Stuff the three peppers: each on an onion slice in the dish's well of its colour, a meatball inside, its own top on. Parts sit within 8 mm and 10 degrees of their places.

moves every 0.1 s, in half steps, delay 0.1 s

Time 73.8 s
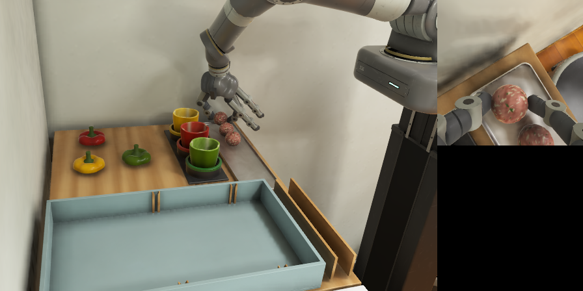C526 R511632575510594532595500470040t500467676i530621660m500530678r470622659e535515476

R469418473
R449430459i500498502r500496503
R434448449
R425464442
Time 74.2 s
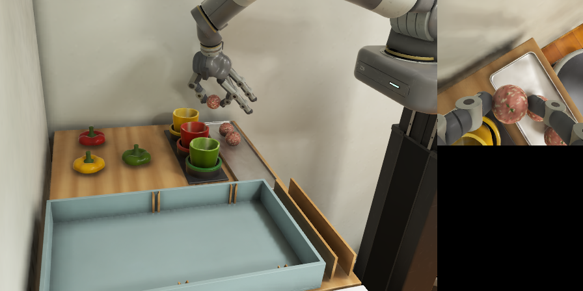C526 R503616568510594532595501470038t500468676i530616663m500529678r470619662e540507470

R428474443
R438482450
R452492461
R469504475500500500500
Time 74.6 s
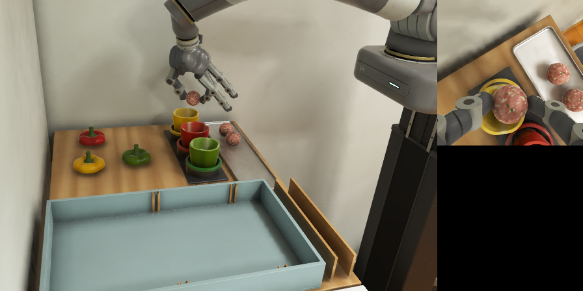C526 R488611556510594533595500470038t500468676i530616664m500529678r470616664e542510465

R485510488
R494506497
hold
hold
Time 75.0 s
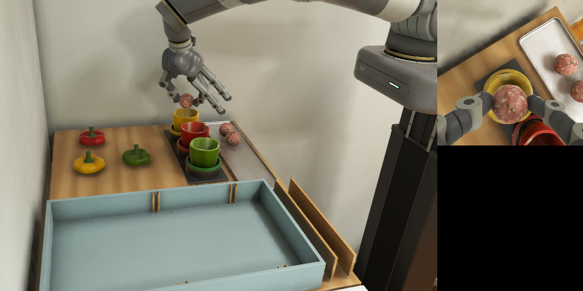C526 R484612554511594533595500469038t500468676i530616664m500529678r470616664e541512465

R500518500
R498536500t500501500m500498500
R498530500m500499500
R500512498t500499500m500501500
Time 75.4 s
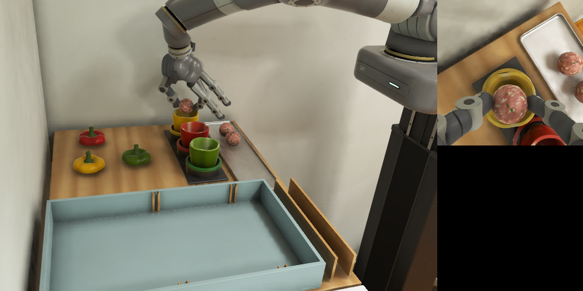C526 R484617554511594533595500469038t500468676i530616664m500529678r470616664e540514465

Rt500498500m500502500
R500500500t500496500m500504500
Rt500496500i500501499m500505500r500501499
Ri500505496r500505496
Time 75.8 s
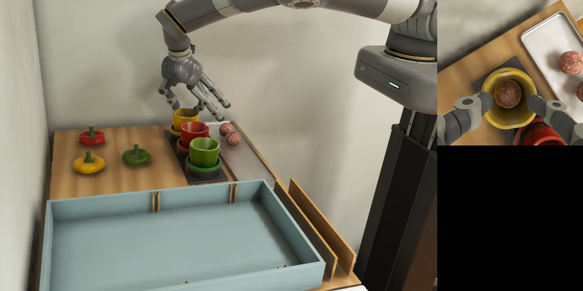C526 R484618554510594533595500469043t500465676i530616664m500532678r470616664e540515465

Ri500507495r500506495
R504496500498500500500t500497500i500507495m500503500r500506495
R512480503492500503500i500504496r500504496
R531468509487500505500i500502498r500503498
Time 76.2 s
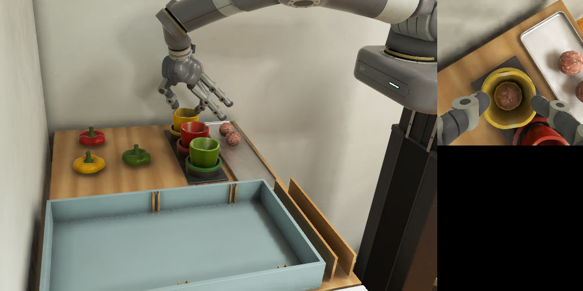C526 R485617554510594531595500470050t500463676i530623658m500536678r470622659e540515465

R566476517483500506500i500502498
R593494524482500504500i500505496r500501499
R603508525482500504500
R599520524483500506500i500503497
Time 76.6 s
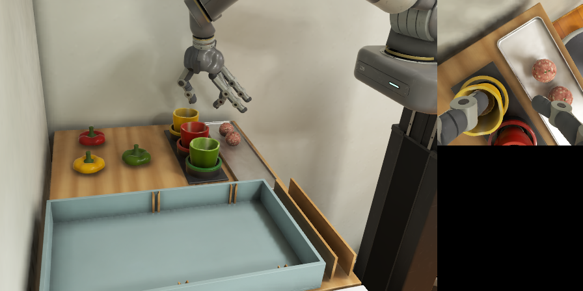C526 R501614557506598519595500470052t500461676i530623658m500537678r470623658e542500470

R578536518482502504500r500505496
R554546512482502504500r500505496e478490559
R525542507482500504500
R507530505484500504500
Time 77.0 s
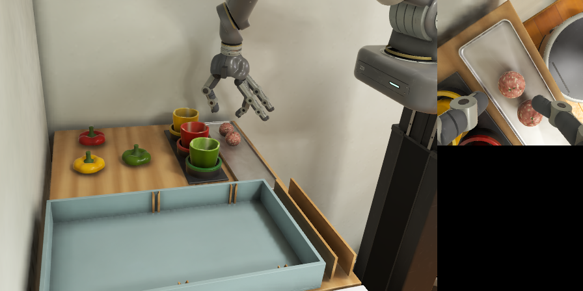C526 R516622561502600506595500469052t500461676i530625657m500537678r470624658e541492482

R500516502490500503500
hold
hold
hold
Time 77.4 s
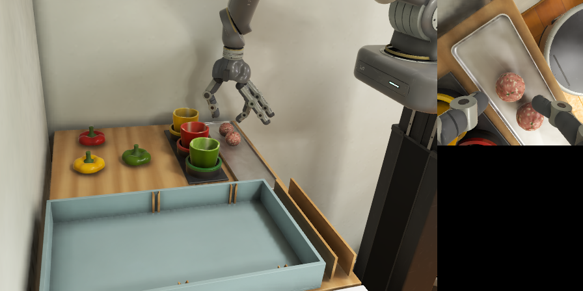C526 R516625561500600500595500469052t500461676i530625657m500537678r470625657e538492489

R502524500
R502546500
R500548500
R500540500t500504500m500495500
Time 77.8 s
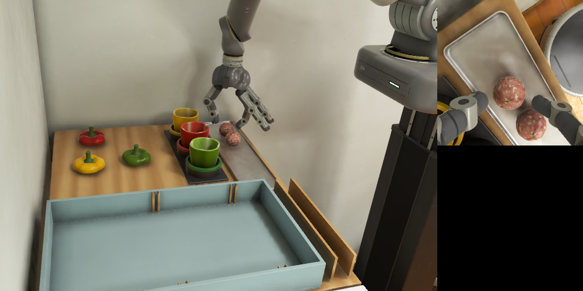C526 R516632561500600500595500469052t500461676i530625657m500537678r470625657e536495490

R500524502t500505500m500494500
R500510500
R500504500t500505500m500494500
Rt500505500m500494500
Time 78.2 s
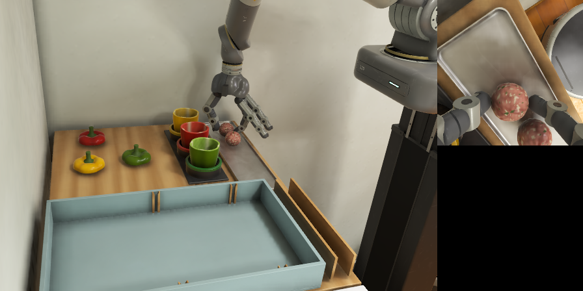C526 R516636561500600500595500469043t500465676i530625657m500531678r470625657e534500491

Rt500505500m500494500
Rt500501500i500498502m500497499r500499501
R500496500i500495504r500497503
R500476500i500493506r500496503
R500452496t500501499i500494505r500496503
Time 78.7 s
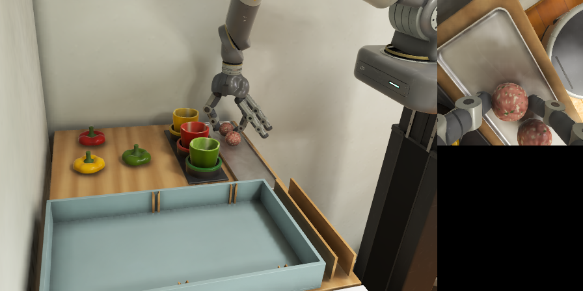C526 R516636561500600500595500469039t500467676i530622659m500529678r470623658e534499491

R488428483t500503499i500496504m500496499r500497502
R474416467i500497502r500495504
R460428444
R446448427i500499500
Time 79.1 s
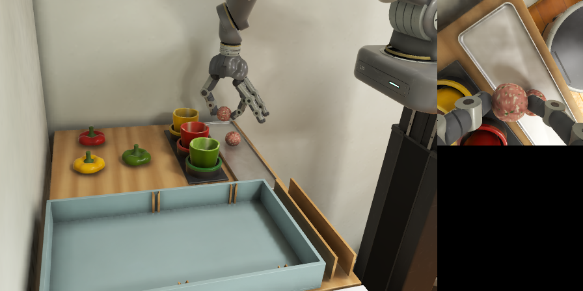C526 R512620556499600500595501469039t500467676i530616664m500529678r470618662e540490486

R437462418i500499500
R437472418
R444482426
R453488439
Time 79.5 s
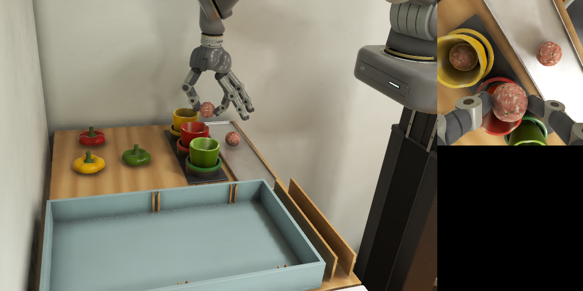C526 R499612538500600500595500469038t500467676i530615664m500529678r470616664e547487473

R469498459
R481508476
R491508489
hold
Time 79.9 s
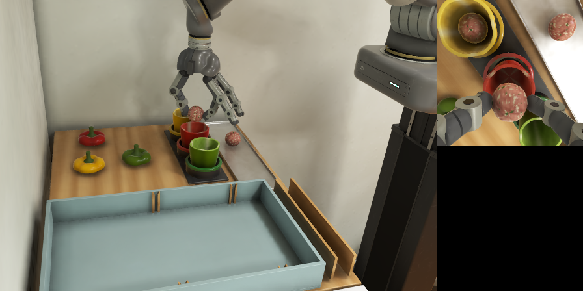C526 R492612530500600500595500469038t500467676i530615664m500528678r470616664e549490468

hold
R502500502
hold
hold
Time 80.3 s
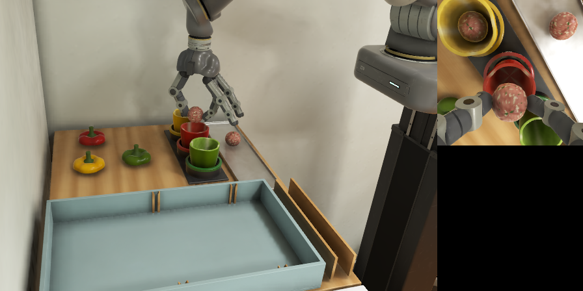C526 R493612530500600500595500469038t500467676i530615664m500528678r470616664e549490468

R500520500
R500538500t500502500m500498500
R500530500t500501500m500499500
R500512500t500499500m500501500
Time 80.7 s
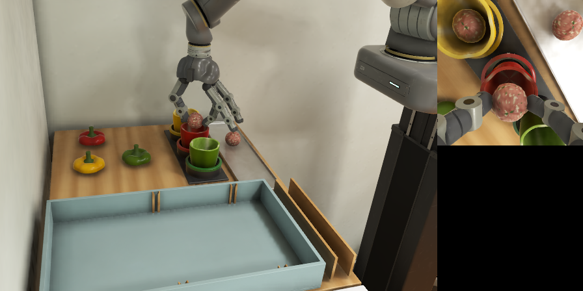C526 R493617529500600500595500469038t500468676i530615664m500528678r470616664e547493468

Rt500497500m500502500
Rt500496500m500504500
Rt500496500i500501499m500506500r500501499
Ri500505496r500505496
